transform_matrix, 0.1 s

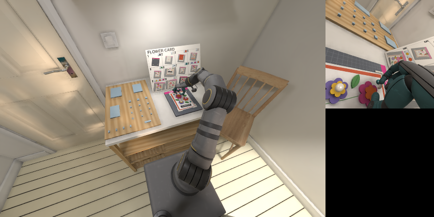R 540 -157 36, 3 4 -100, 63 77 4, 12, tips 14 22 91, 14 56 91, 6 37 62. Base. Head -18 50. Camera 13 134 578, 61 -20 -77, -31 -95 0
matrix: -0.775 0.632 0.026 0.540 0.632 0.774 0.035 -0.157 0.002 0.043 -0.999 0.036; gripper: 0.012; thumb: 0.014 0.022 0.091; index: 0.014 0.056 0.091; middle: 0.006 0.037 0.062
base: 0.000 0.000 0.000
head: -0.313 0.873

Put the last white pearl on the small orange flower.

matrix: -0.775 0.632 0.025 0.540 0.632 0.774 0.035 -0.157 0.003 0.043 -0.999 0.040
head: -0.311 0.873
